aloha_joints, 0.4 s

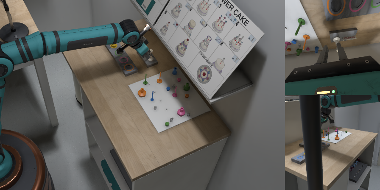R joints 4 14 87 6 53 -12, 896 -37 102, 46 5 -89, -10 99 0, 29. Camera 226 -1099 1415, 33 52 -79, 87 -48 4
[0.065, 0.237, 1.512, 0.099, 0.919, -0.206, 0.27]

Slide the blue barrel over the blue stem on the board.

[0.138, 0.317, 1.492, 0.080, 0.614, -0.116, 0.27]
